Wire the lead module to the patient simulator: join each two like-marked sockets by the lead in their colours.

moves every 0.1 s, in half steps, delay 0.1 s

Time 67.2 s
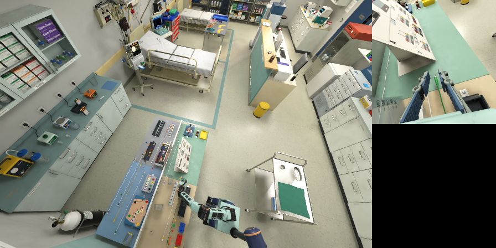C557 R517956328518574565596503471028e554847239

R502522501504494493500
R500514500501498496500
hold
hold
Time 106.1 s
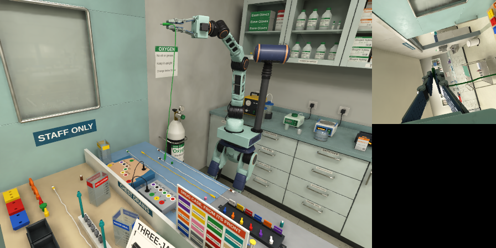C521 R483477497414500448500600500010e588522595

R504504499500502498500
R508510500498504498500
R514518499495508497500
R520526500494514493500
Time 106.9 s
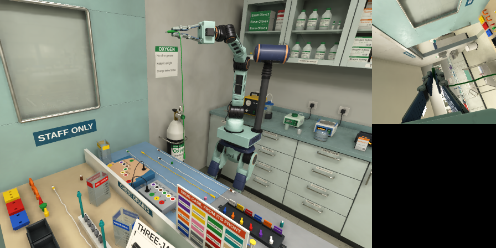C521 R491487497408504462507599492010e592521594

R536544498491524488500
R536544498492522490500
R537546500492522490500
R537546500491522488500
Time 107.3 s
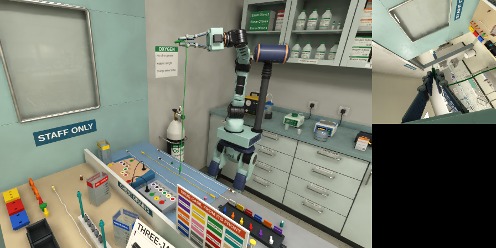C521 R498495497403509476512598485010e594522590

R536546498491524488500
R534546498491524488500
R534548498492522490500
R531548499492520492500
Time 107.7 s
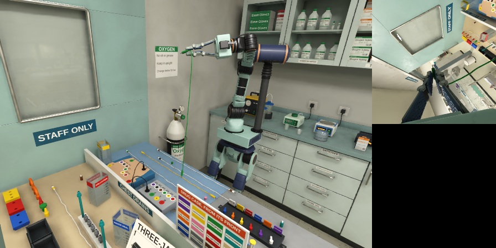C521 R506505497402516492518595476010e596525582

R525556501492516492500
R518562500494512491500
R503566505494508493500
R489568513494502491500
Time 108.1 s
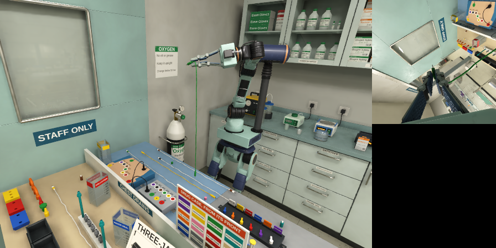C521 R512517497402522503520593468010e598527577

R471566525491496486500
R454560535485494481500
R440556544481492478500
R429554549480490474500
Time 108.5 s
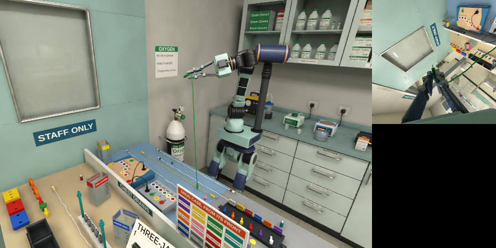C521 R506532502405531501528588462010e596524585

R425550552479490472500
R425552550477490472500
R427556547478490474500
R426560545478490476500
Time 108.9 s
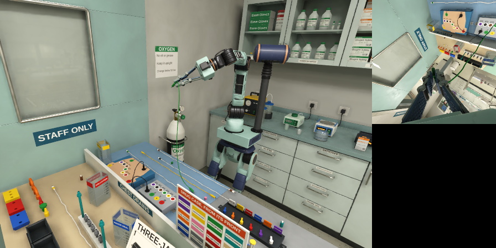C521 R488545513414550486550571450010e591520600

R425564541480490476500
R427568539480490476500
R429572538480490476500
R430572536483492477500
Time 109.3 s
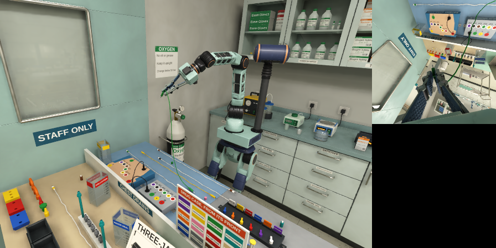C521 R471560522426562472565552444010e587520601

R431574532483492479500
R433578529483492481500
R435582529483492481500
R438582526483492481500
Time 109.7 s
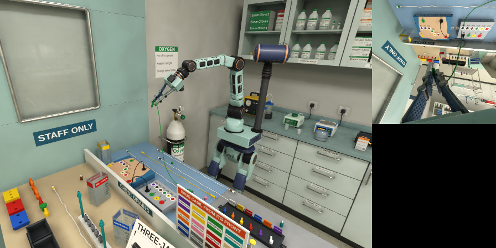C521 R456576530439568459575534443010e576523597

R437584522483492481500
R437584522484494483500
R439586522484494483500
R441586519487494487500
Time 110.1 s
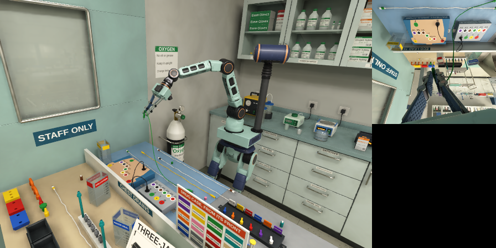C521 R442595535451570448581516444010e557531595

R442588517490496490500e417550496
R444588517492496492500
R444590515494498493500
R446592516495500495500
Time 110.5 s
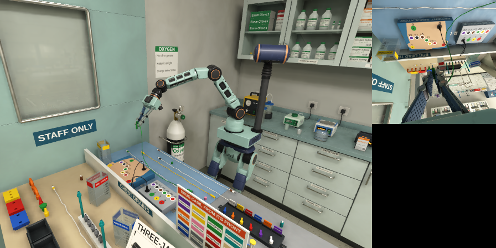C521 R431612538458570442584506446010e543539595

R451592517
R458590522498500498500
R470588531498500498500
R482588537498498498500
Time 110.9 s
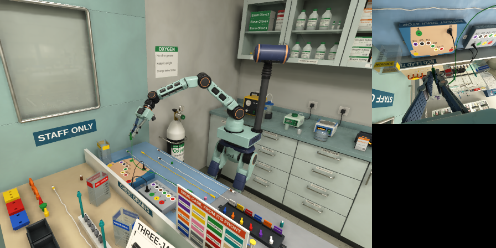C521 R420632542461570440584501446010e529553597

R494586538
R502582534
R501578522e479530509
R499576513
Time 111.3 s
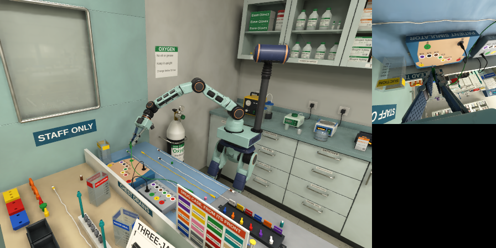C521 R418651550462569439585500447010e522561603

R496564501
R495546495
R499528494
R499514496
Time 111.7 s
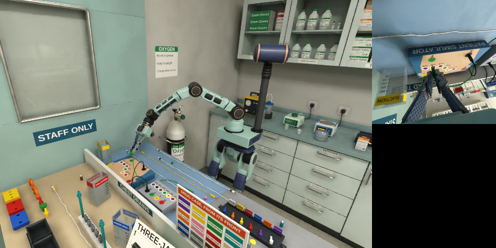C521 R417665551462569439585500447010e517569603

hold
R500502500
hold
hold
R500504502498500500500
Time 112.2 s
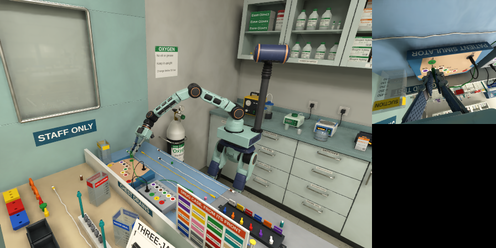C521 R417667551462569439585500447010e517570603

R502508502496500501500
R502512502496500501500
R502514500
R500514500
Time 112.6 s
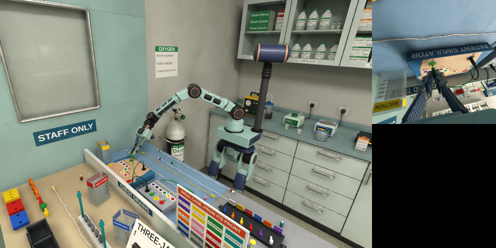C521 R417668551461568438585500447010e516571605

R500512500
R500508500
R500508500
hold
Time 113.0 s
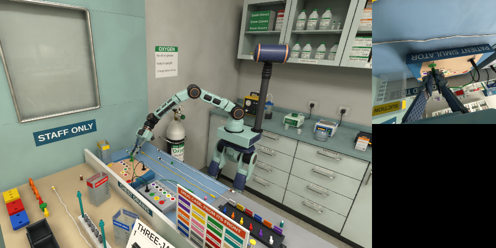C521 R417670551461567437585500447010e515572605

hold
R500516500
R500528500
R500542500
R500552500502500498500
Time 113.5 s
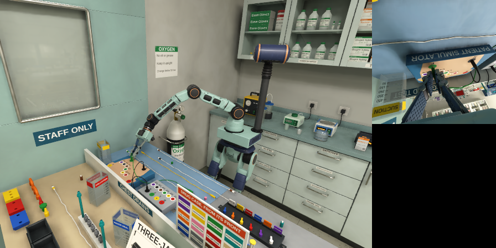C521 R417671551461567437585500447010e514574606

R500552502
R502542502
R502524502
R502508502
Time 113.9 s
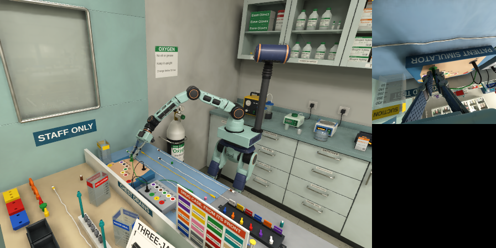C521 R417673551460565435585500447010e514575607

R502500502
R502494502
hold
hold
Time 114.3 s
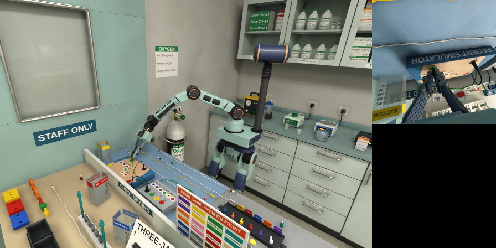C521 R417673551462568437585499447010e515573605

R500494500500500500510
R500494500500500500509
hold
R502500500
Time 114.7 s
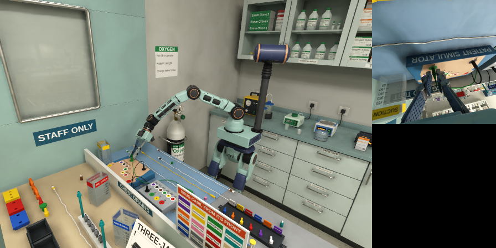C521 R417672551461568437585499447020e515573605

hold
hold
hold
hold
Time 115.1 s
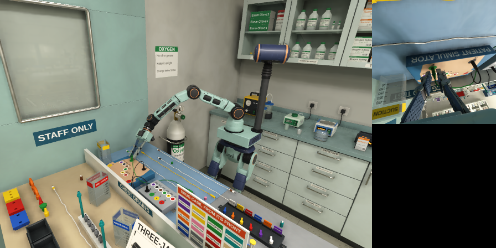C521 R417672551462568437585499447019e515573605

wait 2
R501496504
R504490507
R509480514499502496500
R514472517500506492509
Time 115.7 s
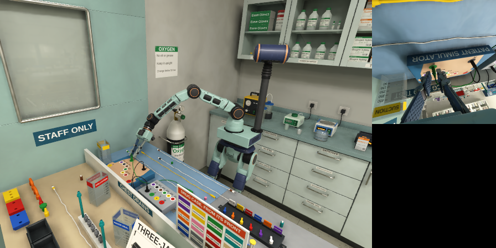C521 R418670553462568437584498446019e516571606

R518466518501510487500
R528466514502512481500
R533472503503514477500
R541480491504518472500
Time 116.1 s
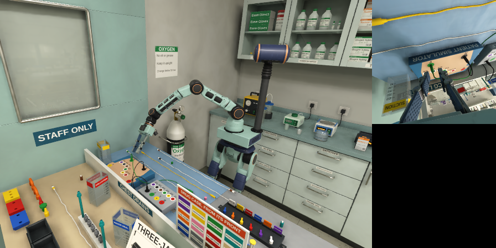C521 R423663556465573441579490440028e519564605

R548490475506520470500
R551498462505522468500
R554504455503520469500
R553504453504520470500
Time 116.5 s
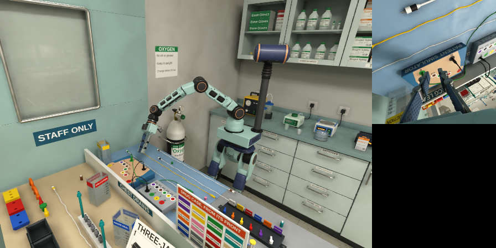C521 R434661550474581448565476428028e525558595

R555504453503522469500e524496443
R555504453503522469500
R553504453505520468500
R554504455506520470500
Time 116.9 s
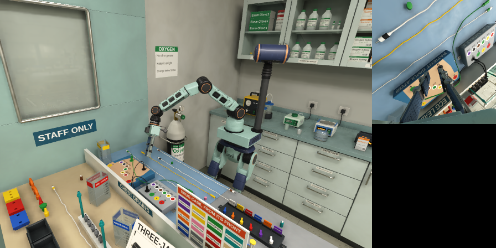C521 R446662539485588454546465419028e530557584

R555504455504520470500
R557504452503520469500
R555504453503520469500
R553504453504520470500
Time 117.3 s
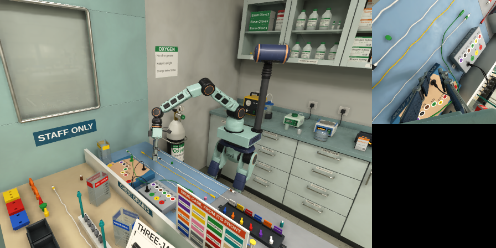C521 R458663529500591458524459412028e534558576

R555504455504520470500
R555504453503522469500
R553502453501522469500
R555502453501520469500
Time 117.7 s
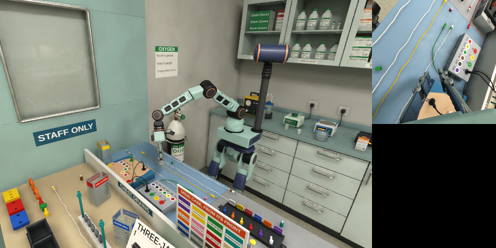C521 R472664518516590459497459409028e536561569

R555504455504520470500
R555504453504520470500e506520474
R555502451504520470500
R555504453503520469500
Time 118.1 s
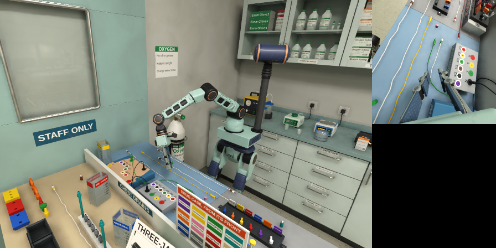C521 R482664509527587459477464409028e537564565

R555502453503520469500
R554502455502520471500
R555502453502522471500
R553502453504520470500
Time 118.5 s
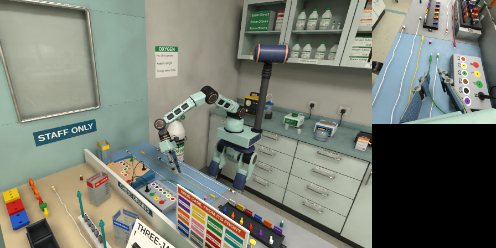C521 R496665497541579455453476415028e537568561

R552506456503520469500
R546512459504520470500
R540518467502520473500
R529524475501516475500
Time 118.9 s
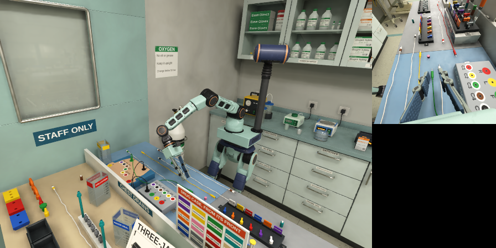C521 R506667488551570450437491423028e537572559

R519530485501514479500
R508528492501510487500
R505522495500506492500
R502516498
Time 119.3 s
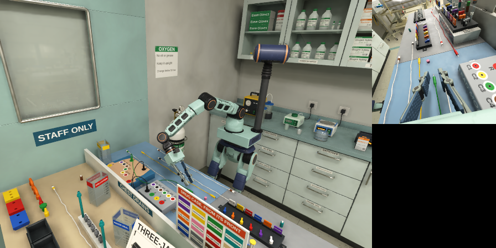C521 R509672486555565447431499428028e535577558

R498508500
hold
hold
hold
R501510504500500500490
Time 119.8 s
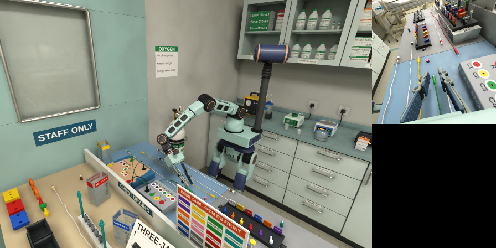C521 R509674486555564447431500428028e534579558

R501520506
R502532510e499516494
R503538512
R504538507
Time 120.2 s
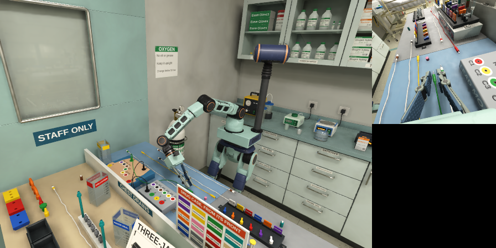C521 R509678487555564447431500428018e533581558

R501532504
R500524502
R500514500
R500508500
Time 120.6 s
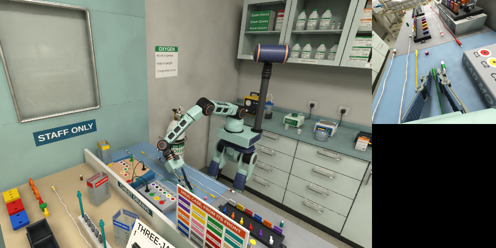C521 R510685489555564447431500428018e532585557

hold
hold
R500508500500502502491
R500508500500502502491
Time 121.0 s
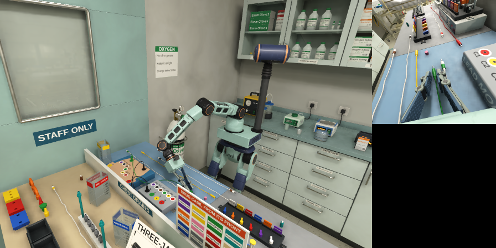C521 R510685489555564447431500428018e532585557

R500508498502500502484
R497508497
hold
hold
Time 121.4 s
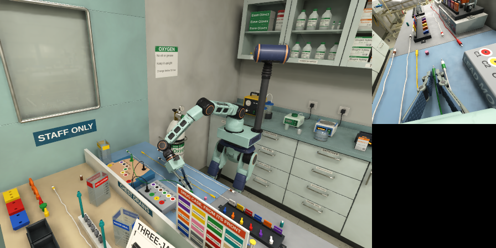C521 R510685489556564447431500428010e532585557

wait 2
R498504498
R496498499
R496486501501500504500
R497472503499496506500
R495458503501492512500
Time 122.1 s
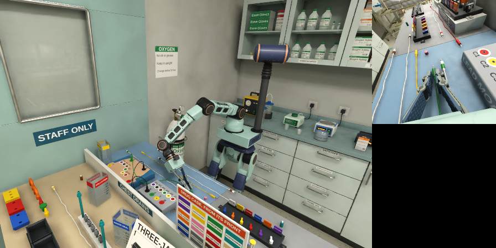C521 R510684489555565447431500428010e533584557

R490452500502488518500
R487450495503486524500
R483450489504482528500
R480450482503480530500
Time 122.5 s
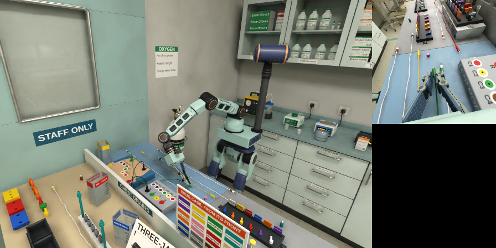C521 R507674489550572452437492423010e537575557

R474452477503480530500
R474452475503480530500
R472452474503482530500
R471454472503482530500
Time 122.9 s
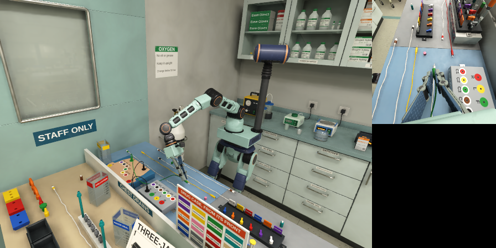C521 R502662483537585461455480413010e545568554

R473454471503480532500
R473454471503480532500
R471452472503482530500e527496484
R472452474503482530500
